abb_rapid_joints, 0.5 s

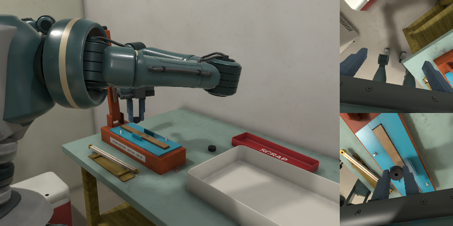R joints 69 65 -70 128 -96 95 -151, 350 -246 120, -1 1 -100, 54 -84 -1, 25. L joints 87 26 -77 93 88 -102 66, 473 87 192, 0 0 -100, 0 -100 0, 110. Torso joints 393. Base. Camera -517 -463 462, 93 11 -34, 12 -99 0
T_ROB_R: MoveAbsJ [68.8,64.8,-70.3,128.2,-96.0,95.4,-151.3], vmax, fine, tool0;
T_ROB_R: g_MoveTo 25.2;
T_ROB_L: MoveAbsJ [86.9,26.0,-76.6,93.0,87.8,-102.2,66.4], vmax, fine, tool0;
T_ROB_L: g_MoveTo 110.0;
Set_torso [393.1];
Set_base [0.0,0.0,0.0];

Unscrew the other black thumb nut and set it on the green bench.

T_ROB_R: MoveAbsJ [66.3,77.0,-68.3,127.1,-94.7,91.9,-143.3], vmax, fine, tool0;
T_ROB_R: g_MoveTo 10.8;
Set_base [0.1,0.0,0.0];
